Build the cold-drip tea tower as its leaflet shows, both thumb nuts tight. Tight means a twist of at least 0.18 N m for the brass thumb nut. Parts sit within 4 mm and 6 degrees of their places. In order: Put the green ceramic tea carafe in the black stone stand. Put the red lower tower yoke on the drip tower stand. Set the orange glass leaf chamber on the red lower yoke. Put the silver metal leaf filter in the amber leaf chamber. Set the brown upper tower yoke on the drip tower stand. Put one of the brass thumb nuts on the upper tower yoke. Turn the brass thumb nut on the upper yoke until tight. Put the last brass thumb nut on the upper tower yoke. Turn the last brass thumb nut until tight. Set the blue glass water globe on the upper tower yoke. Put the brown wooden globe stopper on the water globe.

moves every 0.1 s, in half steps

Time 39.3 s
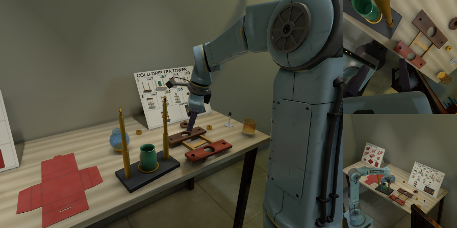C523 R516570405481597516507485599072e547500319

R572552559495456479500
R561570557493456480500
R546584553493456480500
R534590547493458483500e512532588
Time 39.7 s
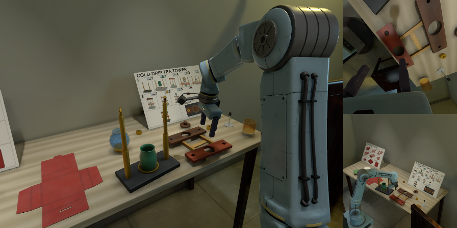C523 R528586417492599506472492596072e548504337

R523590538492460486500e513534582
R518584531493466487500
R509562523496476491500
R505538514496484495500
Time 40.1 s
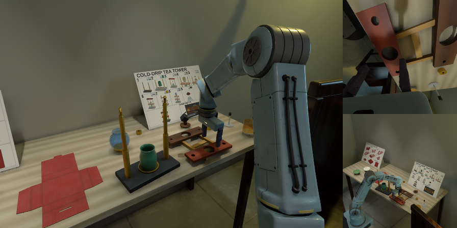C523 R531602424499600500450499587072e550511353

R502518506498492497500
hold
hold
hold
R500512500
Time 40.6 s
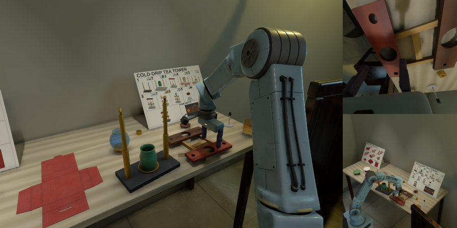C523 R532603424500600499448501586072e550512355

R500526500502500499500
R501540502
R500546500
R500542500
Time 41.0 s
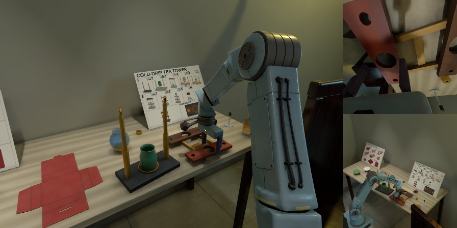C523 R532611424500600500448500586072e550514359

R500530500500500500489
R502516496
R504506495
R502498496
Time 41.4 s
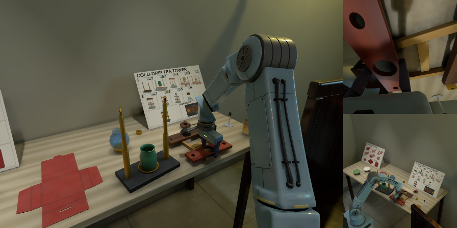C523 R532615423500600500448500586061e549515360

hold
hold
R500500500500500500460
R500500500500500500460
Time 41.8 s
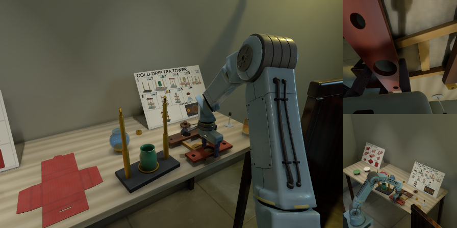C523 R532615423500600500448500586058e549515360

R500500500500500500460
R500500500500500500490
R500500500500500500490
R500500500500500500490
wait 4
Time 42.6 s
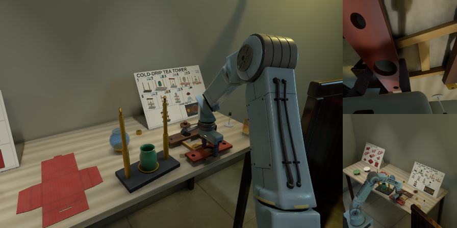C523 R532615423500600500448500586057e550515360

R500486500
R498468497
R492444481500498500500
R485424466
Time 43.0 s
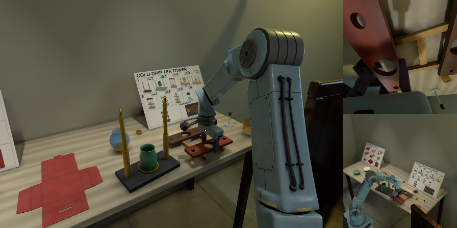C523 R531606421500600500448500585057e549512355

R478412449500498500500
R473412443500496500500
R473412438
R474412440497496500500
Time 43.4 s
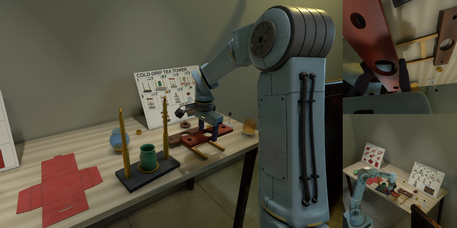C523 R526589410500600501446500584057e547504338

R471412440
R471412440500496500500
R470412438
R468412439498496501500
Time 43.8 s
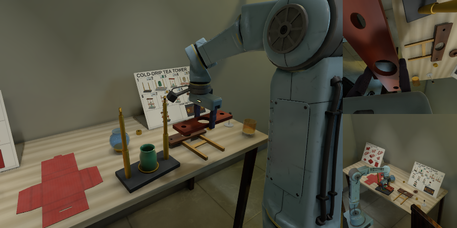C523 R519567395500600501444500583057e546500321

R462414441
R456418443499496498500
R445422444
R435428448500496500500
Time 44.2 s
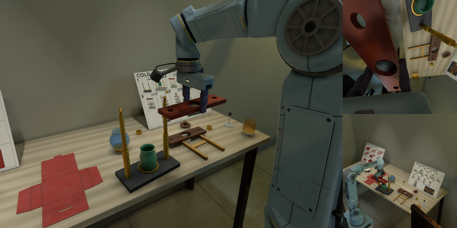C523 R508549382501600500442500581057e546499310

R423438455498496501500
R413452465498496501500
R403474482
R401494500500496500500
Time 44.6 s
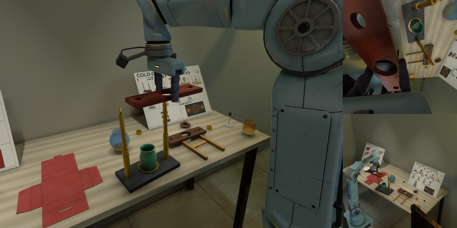C523 R488540376501600500439501580057e543499314

R414522525500494500500
R437542543e475516578
R462540543500498503500
R483528532
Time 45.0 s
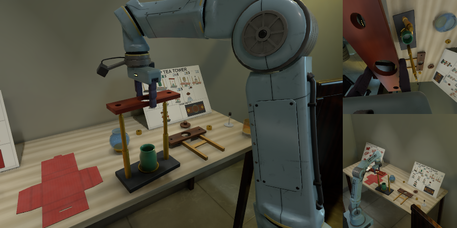C523 R476547383500600499437501578057e537502329

R496514515500498500500
hold
hold
hold
R498500511
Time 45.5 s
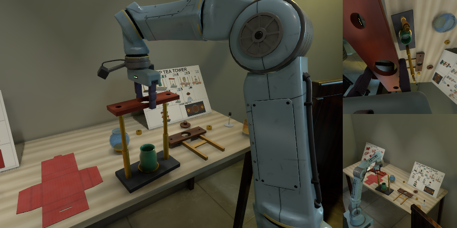C523 R476548384501600499437501577057e537503331

R495502524
R491504541
R487504554
R487508554
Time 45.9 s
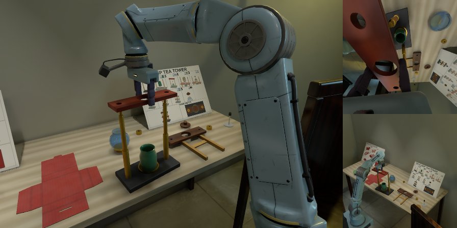C523 R474549393501600499437501577057e534506339

R492512543
R495520524
R499530508
R500532500
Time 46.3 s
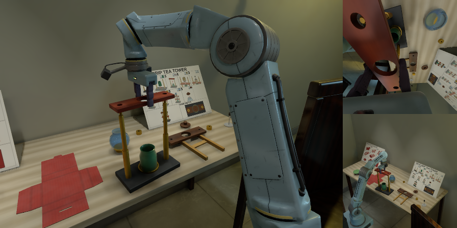C523 R473554399501600499437501578057e532508344

R500528500501500502500
R500520500
R500512500
R500506500
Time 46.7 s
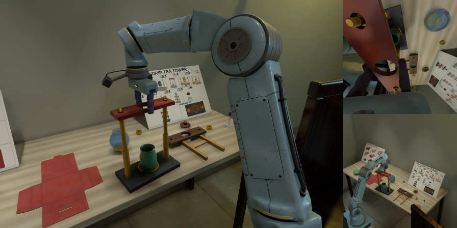C523 R473558399500600500437500577057e533508343

hold
hold
R500512500
R500528500
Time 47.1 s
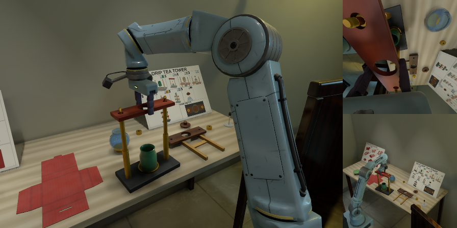C523 R473560399500600500437500578057e533508343

R500546500
R500558500
R500564500
R501564502e503508518
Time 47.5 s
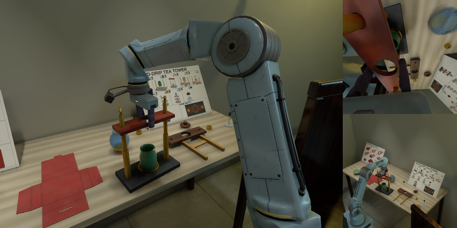C523 R473572399500600500437500578057e533508345

R500564500
R500558500
R502544499
R502530499
